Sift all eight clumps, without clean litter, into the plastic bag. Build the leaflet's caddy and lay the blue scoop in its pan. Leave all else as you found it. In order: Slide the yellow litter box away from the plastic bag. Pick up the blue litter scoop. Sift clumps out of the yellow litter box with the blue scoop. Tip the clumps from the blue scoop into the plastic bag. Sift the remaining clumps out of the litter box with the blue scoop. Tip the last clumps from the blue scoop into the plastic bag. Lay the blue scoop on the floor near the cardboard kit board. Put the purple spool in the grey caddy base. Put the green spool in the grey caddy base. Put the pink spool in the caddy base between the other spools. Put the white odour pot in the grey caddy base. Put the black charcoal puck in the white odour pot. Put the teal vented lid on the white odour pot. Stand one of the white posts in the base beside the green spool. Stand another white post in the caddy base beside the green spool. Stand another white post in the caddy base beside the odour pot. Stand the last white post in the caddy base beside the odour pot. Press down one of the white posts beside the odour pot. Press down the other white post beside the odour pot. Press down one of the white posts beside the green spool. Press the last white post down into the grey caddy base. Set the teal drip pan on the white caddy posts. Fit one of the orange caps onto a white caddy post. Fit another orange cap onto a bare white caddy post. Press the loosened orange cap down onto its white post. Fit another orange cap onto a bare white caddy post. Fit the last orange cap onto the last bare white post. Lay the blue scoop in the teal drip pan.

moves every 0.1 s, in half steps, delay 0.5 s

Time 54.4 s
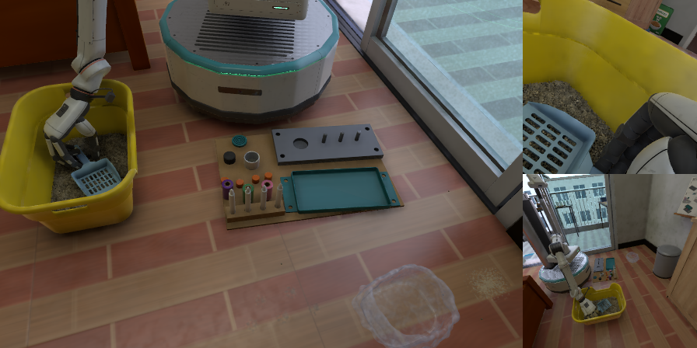C552 R368711427507597477428489431039t517518676i530577678m506579678r485556653l469563643e421560490

hold
hold
Rr500501500
hold
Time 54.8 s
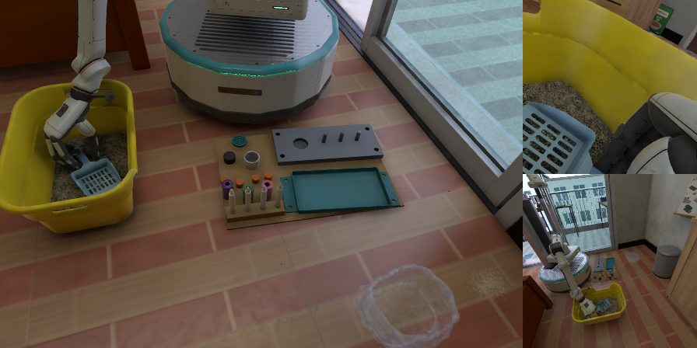C552 R368711427507597477428489431039t517518676i530577678m506579678r485557654l469563643e421560490

Rr500500499
Rr500499500
Rr500498500
Rr500498501
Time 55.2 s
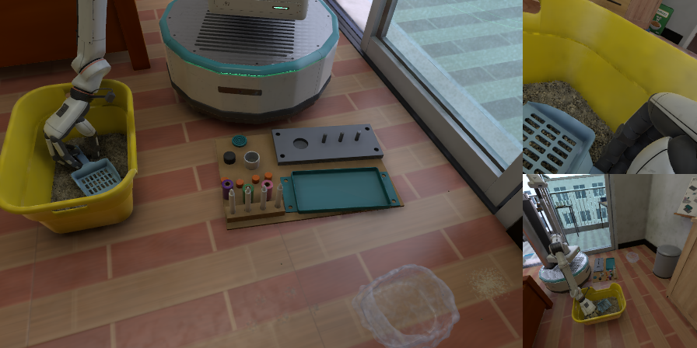C552 R368711427507597477428489431039t517518676i530577678m506579678r485558654l469563643e421560490

hold
Rr500500501
Rr500502501
Rr500504502
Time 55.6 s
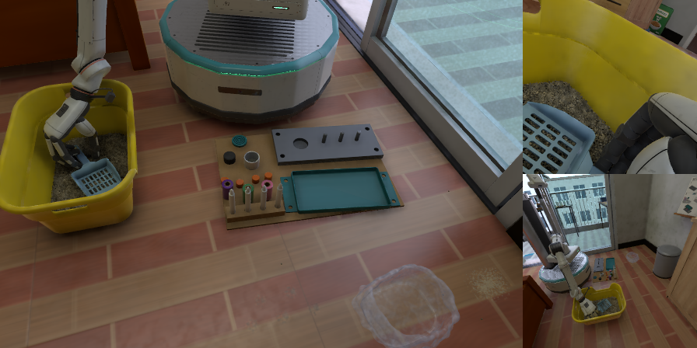C552 R368711427507597477428489431039t517518676i530577678m506579678r485557654l469563643e421560490

Rr500506501
Rr499505501
Rr499504500
Rr499500500
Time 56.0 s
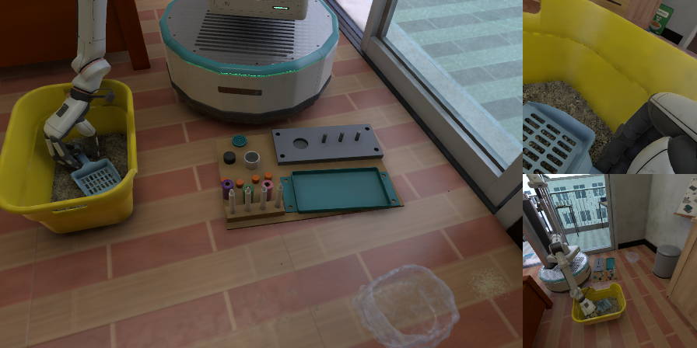C552 R368711427507597477428489431039t517518676i530577678m506579678r485555654l469563643e421560490

Rr501496499
Rr501493499
Rr502493499
Rr501493499
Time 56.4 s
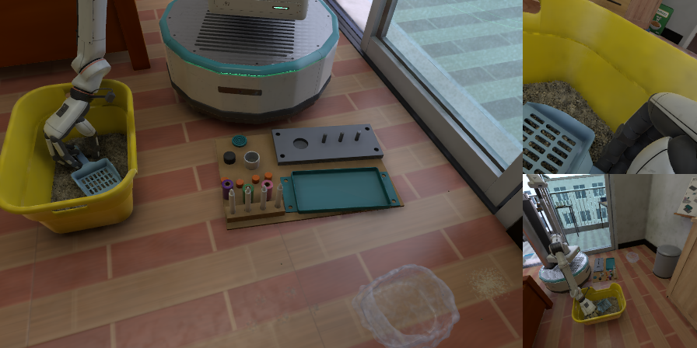C552 R368711427507597477428489431039t517518676i530577678m506579678r485561654l469563643e421560490

Rr500497500
Rr499502501
Rr499507502
Rr500507501
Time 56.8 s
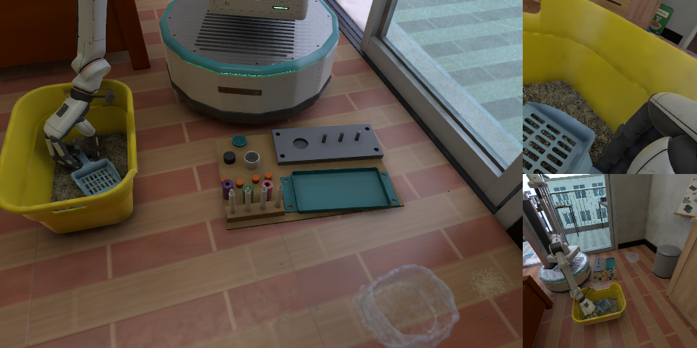C552 R368711427507597477428489431039t517518676i530577678m506579678r486554653l468563643e421560490

Rr500507500
Rr499507500
Rr499505501
Rr499501502
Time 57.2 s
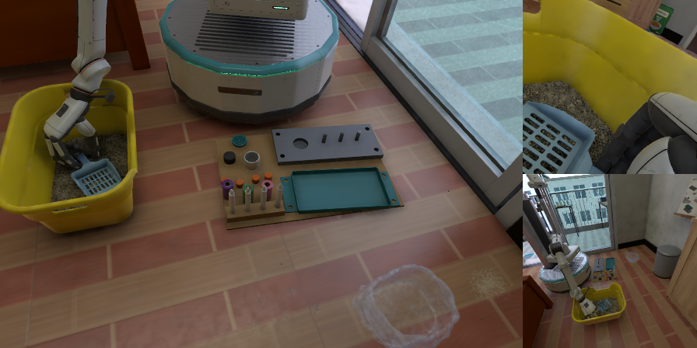C552 R368711427507597477428489431039t517518676i530577678m506579678r485554653l468563643e421560490

Rr501494501
Rr501493500
Rr501493499
Rr501493499
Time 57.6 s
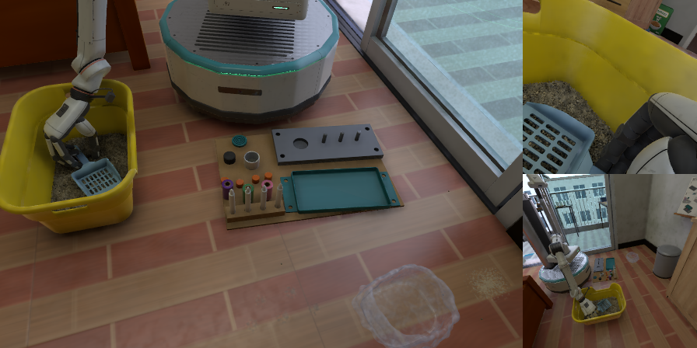C552 R368711427507597477428489431039t517518676i530577678m506579678r485562653l469563643e421560490

Rr500496499
Rr500500499
Rr499507500
hold
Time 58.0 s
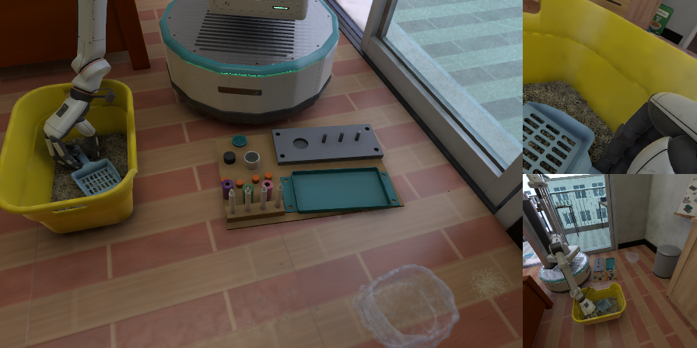C552 R368711427507597477428489431039t517518676i530577678m506579678r485555654l469563643e421560490

Rr499507500
Rr500503501
Rr500500501
Rr500497502
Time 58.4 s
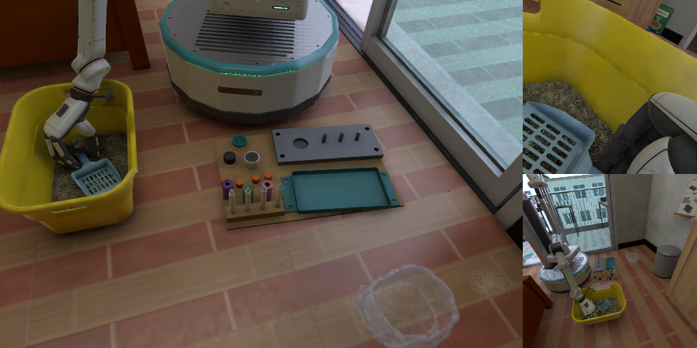C552 R368711427507597477428489431039t517518676i530577678m506579678r486552653l468563643e421560490

Rr501495501
Rr501495500
Rr501497499
Rr500499498
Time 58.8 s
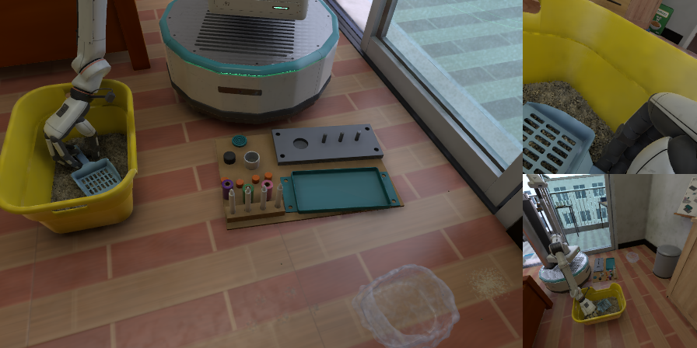C552 R368711427507597477428489431039t517518676i530577678m506579678r485559653l468563643e421560490

Rr499503499
Rr499506500
Rr499504501
Rr500501501
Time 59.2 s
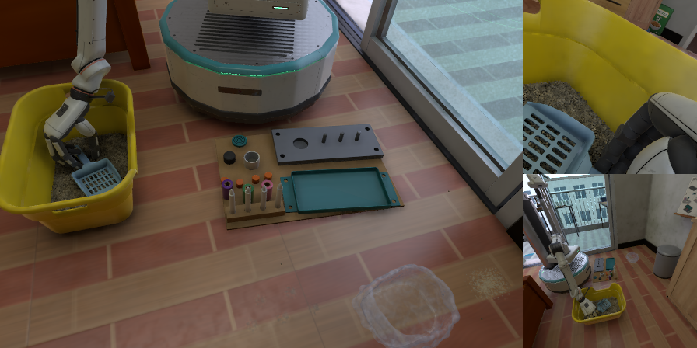C552 R368711427507597477428489431039t517518676i530577678m506579678r486554654l468563643e421560490

Rr500498501
Rr500497501
Rr500497501
Rr500499500
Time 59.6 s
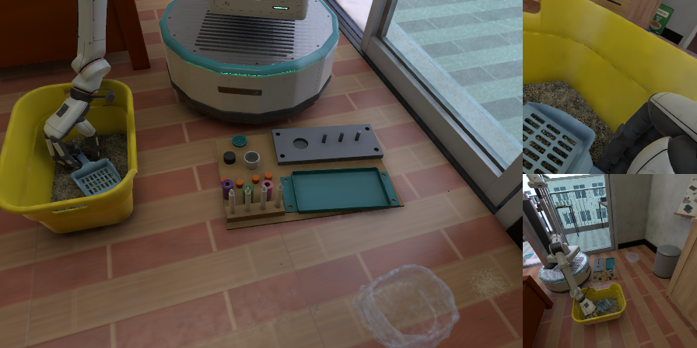C552 R368711427507597477428489431039t517518676i530577678m506579678r485558653l468563643e421560490

Rr500502500
Rr500504500
Rr500506501
Rr499506501
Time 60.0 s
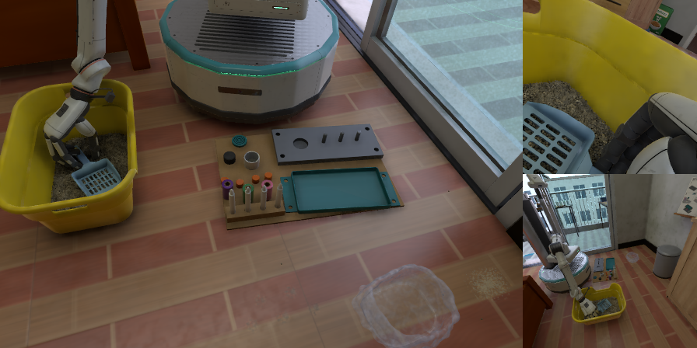C552 R368711427507597477428489431039t517518676i530577678m506579678r485556654l468563643e421560490

Rr499504501
Rr500500501
Rr501495501
Rr501493500
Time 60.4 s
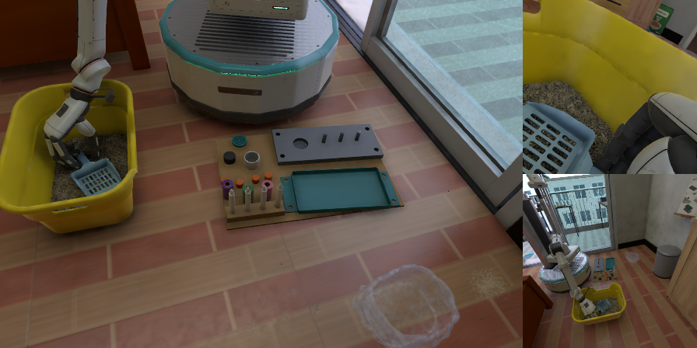C552 R368711427507597477428489431039t517518676i530577678m506579678r485558654l469563643e421560490

Rr501493499
Rr500494498
Rr501498498
Rr500502499
